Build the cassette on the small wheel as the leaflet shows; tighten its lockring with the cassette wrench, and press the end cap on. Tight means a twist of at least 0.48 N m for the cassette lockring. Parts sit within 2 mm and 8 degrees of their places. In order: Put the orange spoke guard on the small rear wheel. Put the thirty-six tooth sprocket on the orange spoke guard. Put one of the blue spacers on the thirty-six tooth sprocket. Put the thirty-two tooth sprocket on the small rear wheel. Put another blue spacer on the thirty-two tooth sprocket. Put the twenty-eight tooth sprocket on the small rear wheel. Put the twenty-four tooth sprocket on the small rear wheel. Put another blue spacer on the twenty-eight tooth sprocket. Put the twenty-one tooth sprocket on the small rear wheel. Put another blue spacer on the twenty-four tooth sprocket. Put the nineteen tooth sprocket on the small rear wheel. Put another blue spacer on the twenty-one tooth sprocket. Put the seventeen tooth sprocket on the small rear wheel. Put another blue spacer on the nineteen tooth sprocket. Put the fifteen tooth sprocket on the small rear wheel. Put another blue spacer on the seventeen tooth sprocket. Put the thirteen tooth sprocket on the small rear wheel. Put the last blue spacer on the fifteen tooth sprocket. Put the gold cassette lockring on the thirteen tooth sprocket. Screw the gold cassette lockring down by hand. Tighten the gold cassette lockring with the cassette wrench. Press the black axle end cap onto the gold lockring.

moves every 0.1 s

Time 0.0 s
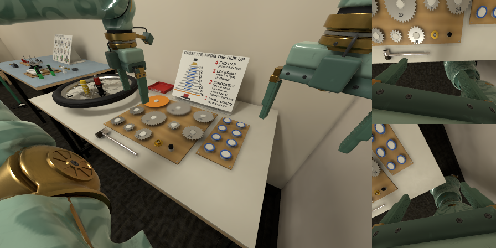C537 R550540299501600500569500428110e576494232 L460546347499600501569501428110e402499304 E547537

hold
R499496499 L499497499
R499491499e497492498 L499491499e500488496
R499487499e496488498 L499487499e502478493
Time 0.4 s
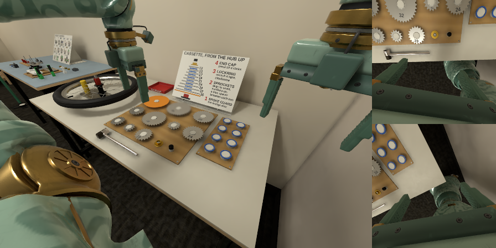C537 R551539299501600500569500428110e575495232 L460545348499600501569501428110e402499304 E547537

R499489499e497490499 L499488499e504476493
R501497500 L500496500e504486496
hold
hold
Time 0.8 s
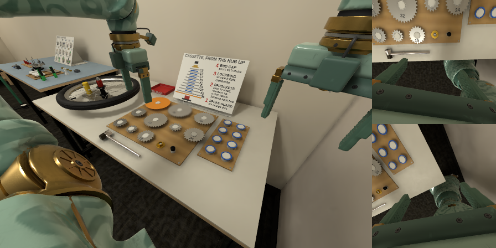C537 R552541300500600500569500428110e576495233 L461546349499600501569501428110e405494303 E547537

hold
hold
L500499499 B500501501
B501506504
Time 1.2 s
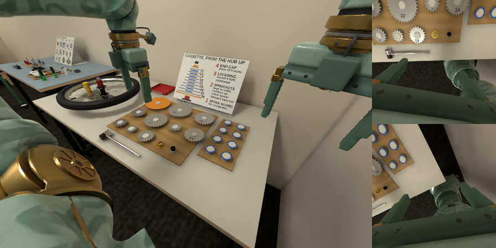C537 R552540300500600500569500428110e576495233 L461546349499600501569502428110e405495303 E547537

B502515508
B502525514
B503534519
B503541523
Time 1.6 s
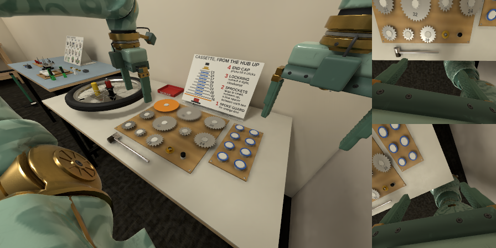C537 R552540300500600500569500428110e577495230 L461546349499600501569502428110e407495302 E547537

B504548527
B504552530
B504555531
B504557532
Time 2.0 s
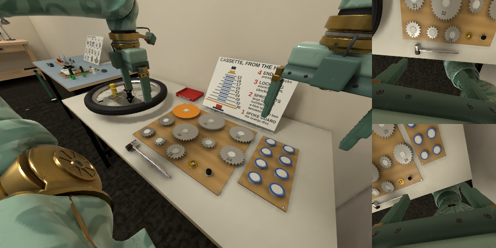C537 R552540300500600500569500428110e578495229 L461546349499600501569501428110e408495302 E547537

B505556531
B505553530
B504548527
B503542524
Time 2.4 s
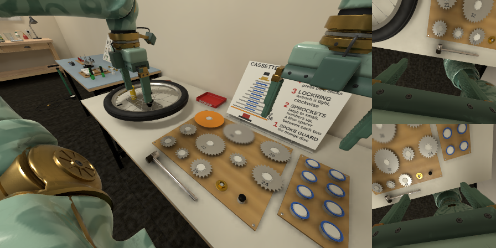C537 R552540300501600500569499428110e578495230 L462546349499600501569501428110e407494302 E547537

B503534519
R500499498 B502526514
B501516509
B501507504
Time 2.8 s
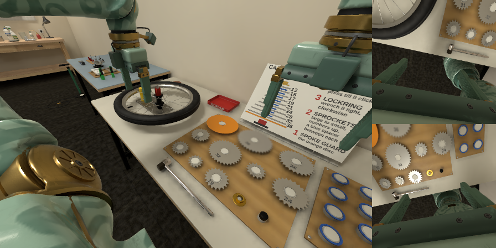C537 R552540300501600500569499428110e576495232 L462546349499600501569501428110e405495303 E547537

hold
hold
hold
hold
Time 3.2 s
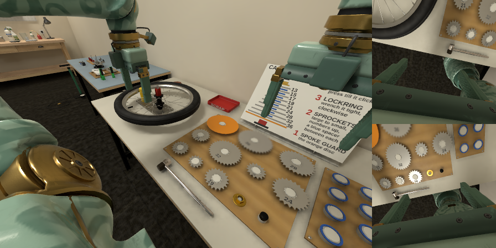C537 R552540300501600500569500428110e576495233 L462546349499600501569501428110e405495303 E547537

hold
hold
hold
R499500500
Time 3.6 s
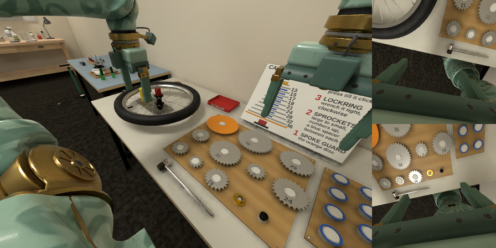C537 R552540300501600500569500428110e576495233 L461546349499600501569501428110e405495303 E547537

R496500501501500502500
R493501502502500504500e502501499
R490502503502500507500e502501499
R486502504503501509500e503501499
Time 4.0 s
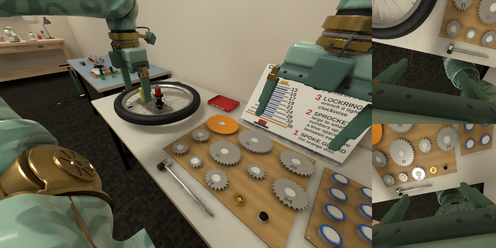C537 R549541301493600502569506428110e576495233 L461546349499600501569501428110e405494303 E547537

R482502506504501511500e505502498
R478501507504502514500e506504499
R475499508505503517500e507504499
R472497510505505520500e507504498
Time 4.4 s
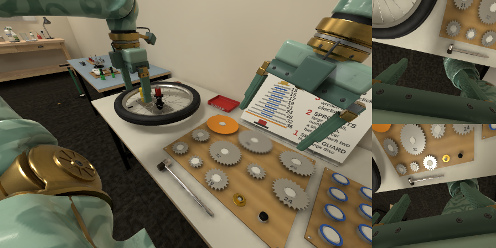C537 R539541305473596509563525426110e578497232 L461546349499600501569501428110e405495303 E547537

R468493511505507522500e507504498
R466489512505509525500e509505498
R466483514505511528500e510506498
R467477517503514531500e510507497
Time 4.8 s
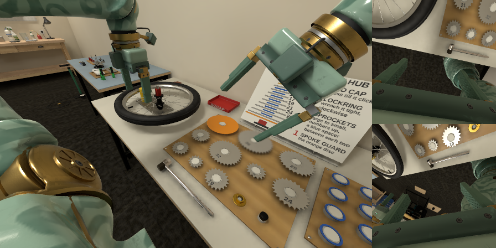C537 R525536310442579521538548421110e581498232 L462546349499600501569501428110e405494304 E547537

R470472519501517533500e511508496
R476466522499521536500e512508496
R485462525497523537500e513509495
R495460528494526539500e512509497
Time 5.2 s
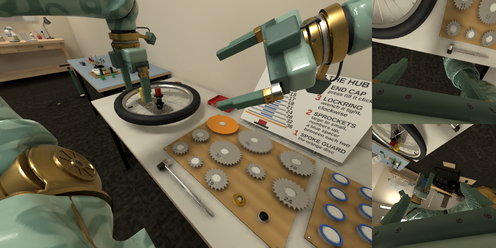C537 R516522320420545540486552416110e585501231 L462546349499600501569501428110e405495303 E547537

R506461531491528540500e513510495
R520465534488530541500e514512495
R535471536486532542500e514512495
R551479536483534544500e515513494
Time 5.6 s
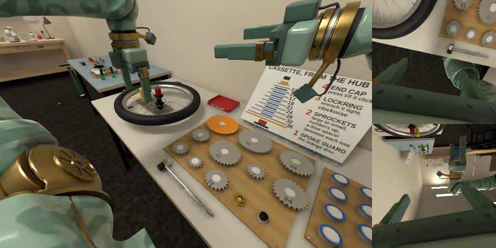C537 R526509335429509570431511429110e590505229 L462546349499600501569501428110e405495303 E547537

R565491535480536544500
R578504531477537544500
R588518523476538545500e518519491
R593533513475538545500e519521491
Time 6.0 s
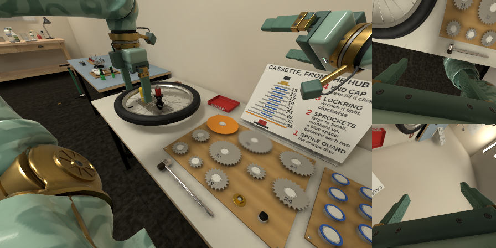C537 R559513347472505596420443480110e596511226 L462546349499600501569501428110e405495303 E547537

R593547502473537544500e518522490
R589558490472537543500e517523490
R580566478471535541500e516522488
R568570467472533539500e515521486
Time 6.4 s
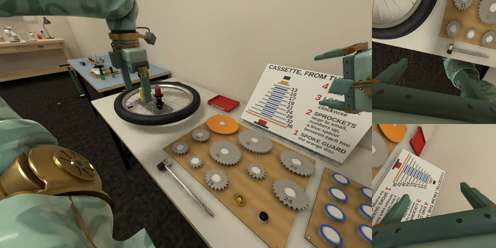C537 R594537341508540591472413540110e604520221 L461546349499600501569501428110e405495303 E547537

R555569458472530537500e513519488
R542566452472527534500e512520487
R531561450473524531500e511520486
R522555449475521529500e510519486
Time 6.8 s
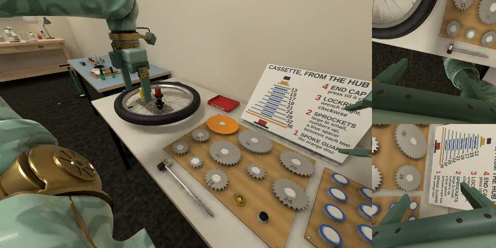C537 R609561324512572568526431568110e609529215 L462546349499600501569501428110e405495303 E547537

R514547449477518526500e509518487
R508538451478515523500e507516488
R504531455480512521500e505513490
R502525461483510519500e504511491
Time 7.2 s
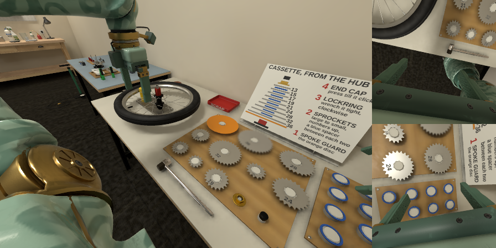C537 R614579302494592539562473573110e613535210 L461546349499600501569501428110e405495303 E547537

R501519465486508516500e504510491
R499515470488506512500e503510493
R499511476490505510500e502508494
R499507483493503508500e501505496
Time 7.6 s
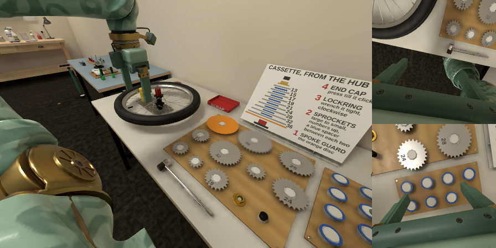C537 R614585291481595525571495570110e614540206 L462546349499600501569501428110e405495303 E547537

R499505488495502505500e501504498
R500502494
hold
hold
R499499499
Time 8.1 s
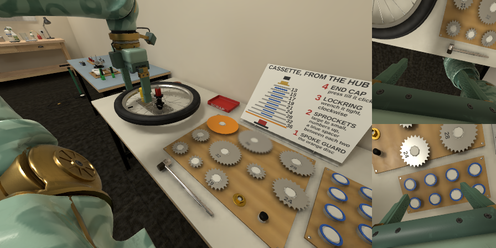C537 R614586289479595522572500569110e614541206 L462546349499600501569501428110e405495303 E547537

hold
hold
L500500500500500499500
L501501502499500497500
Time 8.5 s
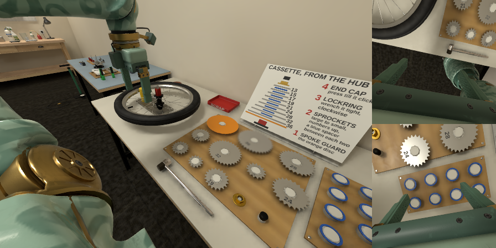C537 R614586289479595522572500569110e614541205 L462546349500600501569501428110e405495304 E547537

L502503503499500494500
L503504505498500491500e489519507
L505505506497500489500e488525511
L508507508497501487500e488529514
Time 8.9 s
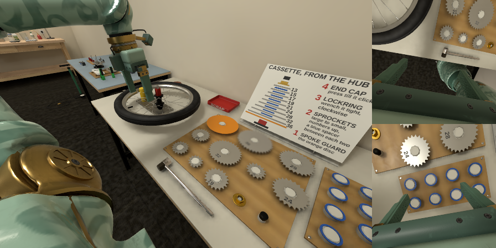C537 R614586289479595522572500569110e615541205 L463548351514599498568489428110e401502306 E547537

L512508509497501485500e489534516
L516508509496502484500e491539519
R500500500 L522509509495504482500e496543522
L529508509495506481500e502544525
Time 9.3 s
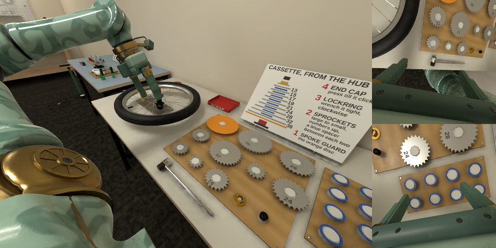C537 R614586289479595522572500569110e615540205 L471552356538592491560468426110e397517314 E547537

L536507508495507481500e509547529
L544504506495508481500e517548532
L552499502495511481500e527544533
L560494497496513481500e537539535
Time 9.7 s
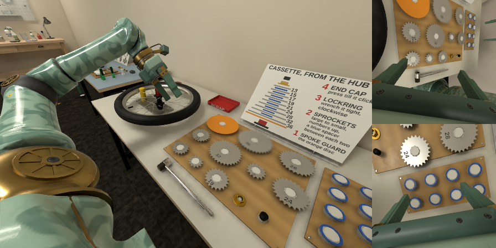C537 R614586289479595522572500569110e615540205 L490553358559577478537449422110e404537327 E547537

L567489491497515482500e545531534
L572481484499516484500e553520532
L575474476501518486500e560509529
L576472468502519488500e567502525
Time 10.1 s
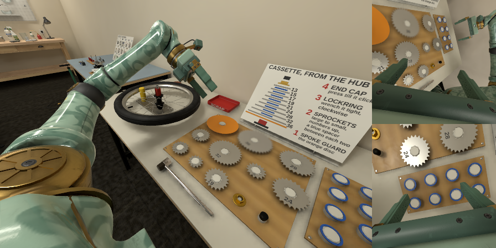C537 R614586289479595522572500569110e615540205 L516547353567564463509443418110e426546341 E547537

L576473460504520490500e570493519
L575481454507520492500e570487512
L573496451510521495500e568483504
L570516451512521499500e567480497
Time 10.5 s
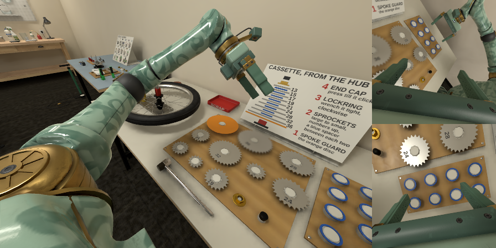C537 R614586289479595522572500569110e614541206 L552541334557563447475453416110e456542348 E547537

L563534456515520501500e563481492
L554547464517519502500e555484488
L543553472517517503500e547486485
L533552479518516503500e540488484
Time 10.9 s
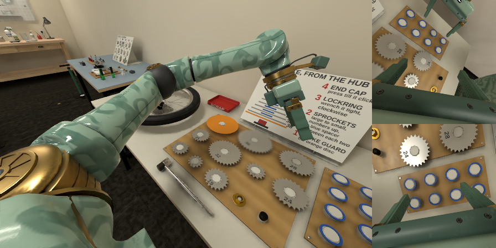C537 R614586289479595522572500569110e614541205 L574560319539577450453470417110e481534343 E547537

L525549485518515502500e535489484
L520545492518514502500e531489483
L516538497517512502500e527489483
L512532500516511502500e522492484
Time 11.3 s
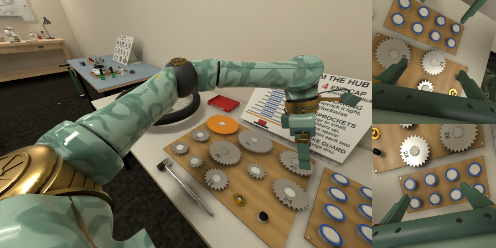C537 R614586289479595522572500569110e614540206 L583577316527589464437488423110e495529336 E547537

L509526503515509501500e520492486
L507520504512508501500e514493488
L504514504509506501500e510495491
L502509503507504501500e507498494
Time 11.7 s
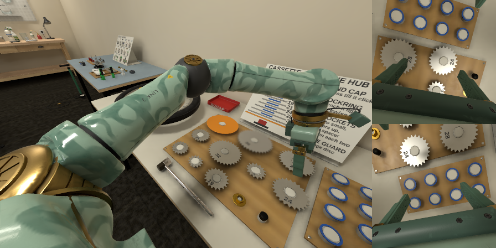C537 R614586289479595522572500569110e614541205 L586585317522595476429498429110e502527331 E547537

L501504502504503500500e504499497
L500501501e501499499
hold
hold
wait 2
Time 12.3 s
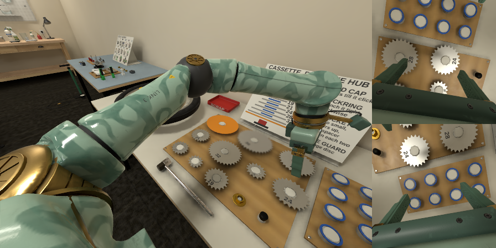C537 R614586289479595522572500569110e614541205 L586586317521595477428500431110e503527330 E547537

L499499499
hold
hold
L499499500
B501503500
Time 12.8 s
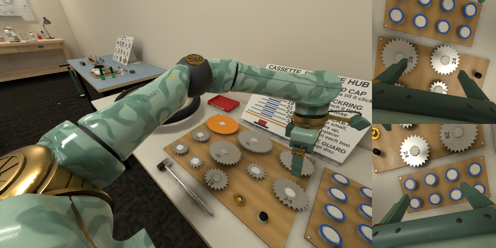C537 R614586289479595522572500569110e614541205 L586586317521595477428500431110e503526330 E547537

B502509500
B504518500
B507528500
B509537500
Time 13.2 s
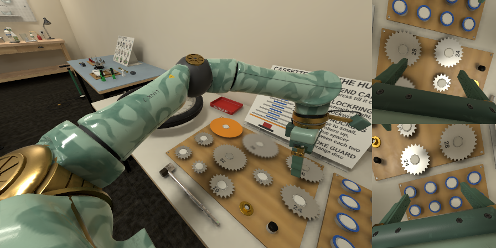C537 R614586289479595523572500569110e615541204 L586586317521595478428500431110e503526329 E547537

B511545500
B513552500
B514558500
B515563501
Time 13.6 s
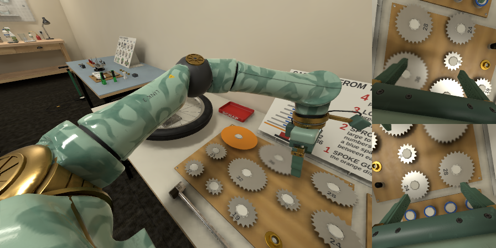C537 R614586289479595522572500569110e616541203 L586586317521595477428500431110e504526327 E547537

B516567501
L499499500 B517569500
B517570500
B517569500
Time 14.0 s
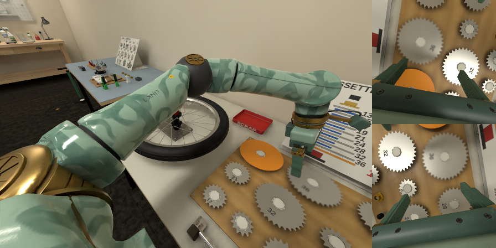C537 R614586289479595522572500569110e616541202 L586586317521595477428500431110e504526327 E547537

B516568500
B515565501
B514560501
B513554500
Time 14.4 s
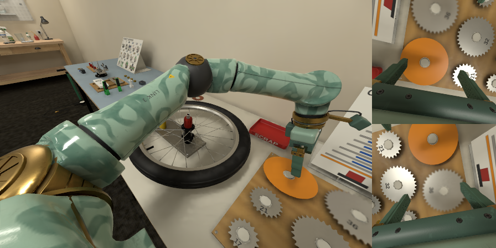C537 R614586289479595522572500569110e616541203 L586586317522595477428500431110e504526327 E547537

B512547500
B510540500
B508532500
B505522500
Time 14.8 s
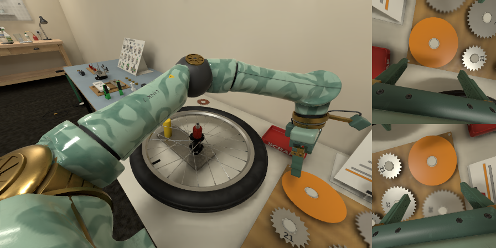C537 R614586289479595522572500569110e615540204 L586586317522595477428500431110e503526328 E547537

B503512500
hold
hold
hold
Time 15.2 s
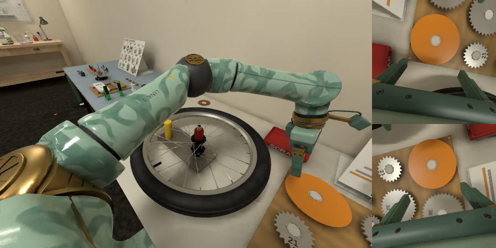C537 R614586289479595522572500569110e614541206 L586586317521595477428500431110e502526330 E547537

hold
E499500
E486501
E460504
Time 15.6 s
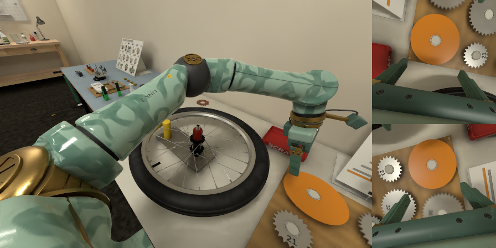C537 R612586292478595522570500571110e615541208 L584586319522595478430500429110e500526330 E546537

E426507
E394511
E369513
E357514
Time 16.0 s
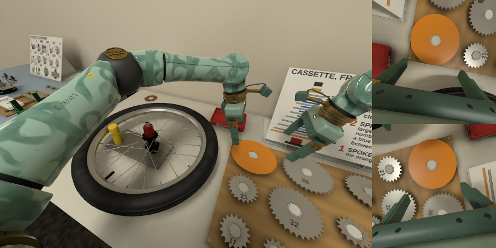C539 R575585333471595511533500594110e613540259 L537585346529595489466500406110e457525320 E521540

E357514
E371513
E397511
E433507
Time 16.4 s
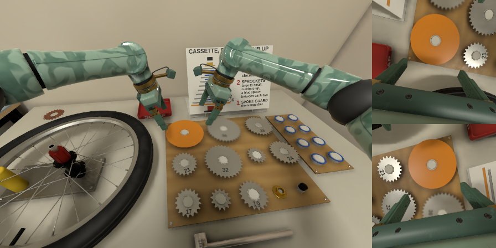C542 R518584356470595496486500599110e586539308 L478584350531595504514500401110e419524290 E493542

hold
hold
hold
hold
hold
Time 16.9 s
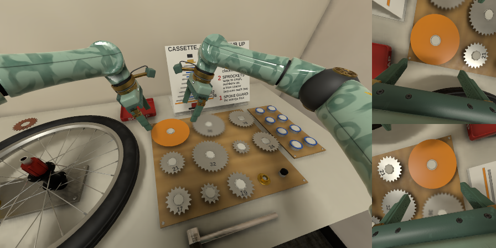C543 R502584357470595492474500596110e576538318 L464584347530595508526500403110e413524280 E486543

hold
R500516500 L500515500
R500533501500500500496 L499532501500500500496
R500545502 L499543502
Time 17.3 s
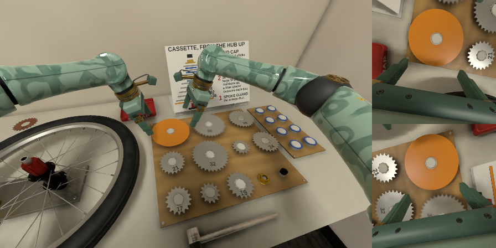C543 R502593358470595492473500596106e575542318 L463593347530595508526500403106e413528280 E486543

R500545502 L499543502
R501537501 L499536500e502518503
R501527500 L499526500
R499519499 L501518500
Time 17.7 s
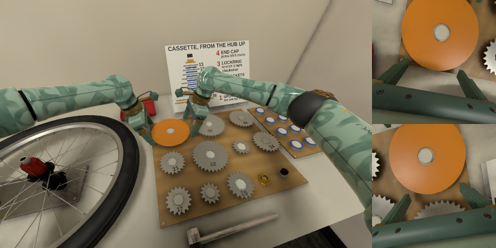C543 R502608358470595492473500596106e575551318 L463606348530595508526500404106e413536282 E486543

R497515499500501500500 L503513500
R494508498 L506507501
R492502497 L508502502
R491499497 L509499502
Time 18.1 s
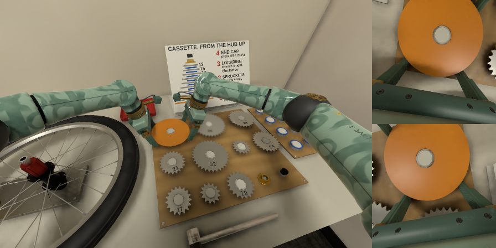C543 R500611358470595492474500597106e573553317 L465609348530595508526500404106e416539283 E486543

R492499497 L509499501
R493499498 L508499500
R493499497
hold
hold
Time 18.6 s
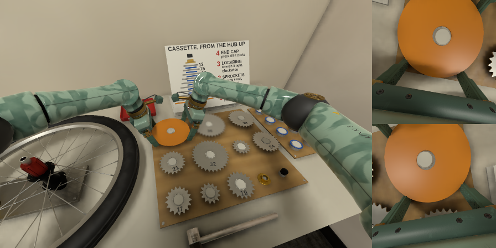C543 R499611358472596492474500597107e572553318 L466609349528596508527500404107e417539283 E486543

R493492497 L507493499
R493485497 L507485499
R493477497 L507477499
R493472495e500484501 L507473498
